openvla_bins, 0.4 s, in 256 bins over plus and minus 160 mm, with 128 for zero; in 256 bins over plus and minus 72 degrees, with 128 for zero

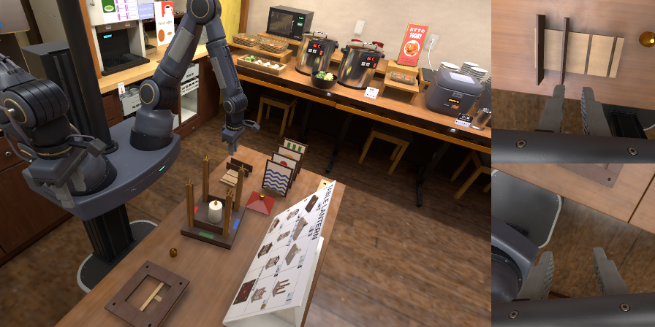R -385 69 595, -11 78 61, 0 62 -79, 42. L -53 -54 1102, -7 73 68, -45 58 -68, 18. Base. Camera 772, 11 -78 -61

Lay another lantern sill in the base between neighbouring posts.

128 128 128 128 128 128 98 125 123 144 128 128 128 41 128 128 128
